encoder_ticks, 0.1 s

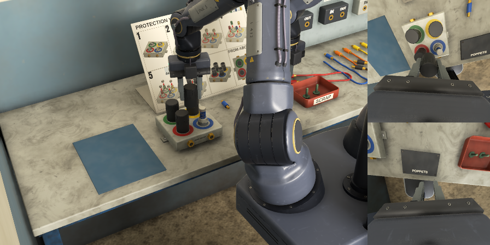R joints -29 30 -15 114 -17 44 21, 398 -116 154, 0 0 -100, 15 -99 0, 24. L joints -49 53 -59 96 28 54 144, 488 145 156, 0 1 -100, -38 -92 -1, 38. Torso joints 527. Base. Camera -525 679 860, 73 -37 -57, -48 -88 -5
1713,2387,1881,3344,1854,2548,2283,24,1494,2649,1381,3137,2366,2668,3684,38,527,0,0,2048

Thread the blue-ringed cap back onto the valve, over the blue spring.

1713,2387,1881,3344,1854,2548,2283,24,1468,2680,1393,3123,2390,2675,3744,28,527,0,0,2048
